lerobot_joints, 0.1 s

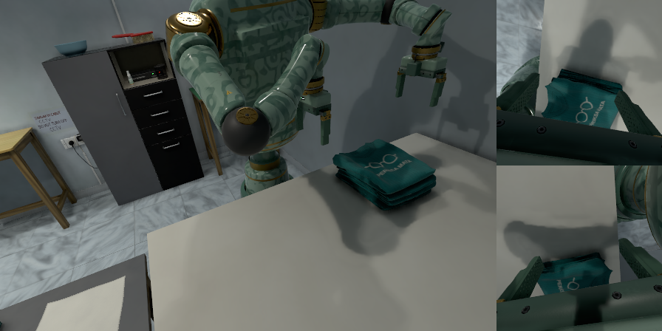R joints 65 19 -80 132 120 -138 88, 264 -44 981, 1 0 -100, -95 32 -1, 110. L joints 81 66 -85 117 114 -105 -25, 402 310 990, -1 1 -100, 94 -33 -1, 110. Torso joints 379. Base. Camera 671 -589 1311, -68 51 -53, 66 74 -14
{"right_j1.pos": 65.2, "right_j2.pos": 19.1, "right_j3.pos": -80.2, "right_j4.pos": 132.2, "right_j5.pos": 120.1, "right_j6.pos": -138.2, "right_j7.pos": 88.2, "right_grip.pos": 100, "left_j1.pos": 80.9, "left_j2.pos": 65.9, "left_j3.pos": -84.6, "left_j4.pos": 117.3, "left_j5.pos": 114.2, "left_j6.pos": -104.6, "left_j7.pos": -24.8, "left_grip.pos": 100, "t1.pos": 379.2, "forward.pos": 0.0, "left.pos": 0.0, "turn_left.pos": 0.0}

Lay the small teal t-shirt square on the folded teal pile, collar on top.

{"done": true}
